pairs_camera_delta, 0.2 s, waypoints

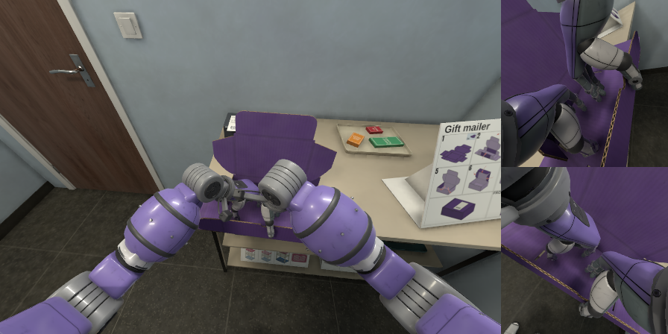R 48 164 539, -5 91 41, 13 -41 90, 66, tips 5 23 123, 21 105 125, 2 102 128, -12 107 122. L -9 131 602, 1 70 72, -78 45 -43, 39, tips 16 -9 124, 22 -87 127, 5 -40 64, -10 -38 59. Base. Camera 1359, 0 -70 -71

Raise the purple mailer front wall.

R: position x=+1 y=+9 z=+5 rotation rx=-2.6 ry=-0.4 rz=+0.2 grip=-1 thumb thumb_x=+7 thumb_y=+0 thumb_z=+1 index index_x=+1 index_y=+1 index_z=+0 middle middle_x=+0 middle_y=+1 middle_z=+1 ring ring_x=+0 ring_y=-1 ring_z=+0 | L: position x=-3 y=+6 z=+4 rotation rx=-0.5 ry=+0.0 rz=+1.4 grip=-2 thumb thumb_x=+1 thumb_y=+0 thumb_z=+0 index index_x=-1 index_y=+4 index_z=+0 middle middle_x=+0 middle_y=+0 middle_z=+0 ring ring_x=+0 ring_y=+0 ring_z=+0 | base forward=+0 left=+0 turn_left=+0.0
